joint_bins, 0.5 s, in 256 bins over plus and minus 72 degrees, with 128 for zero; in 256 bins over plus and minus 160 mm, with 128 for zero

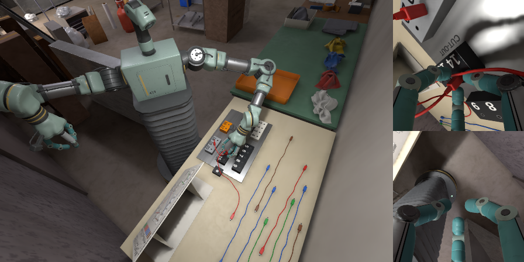R joints 132 67 -99 111 -121 144 -59, 365 -371 428, 0 0 -100, -65 -76 0, 23, tips 0 -20 147, 17 9 146, -17 9 146. L joints 52 71 -80 113 -101 47 134, 409 261 60, 19 -55 -81, -38 72 -58, 21, tips 0 15 144, 18 -9 146, -17 -11 147. Torso joints 438. Base. Camera 857 47 947, -59 8 -80, 27 96 -10

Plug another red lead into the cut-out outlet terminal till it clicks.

128 128 128 128 128 128 128 41 128 128 128 128 128 128 128 128 128 148 116 120 137 91 171 150 54 128 129 128 125 130 127 131 131 127 128 128 128 128
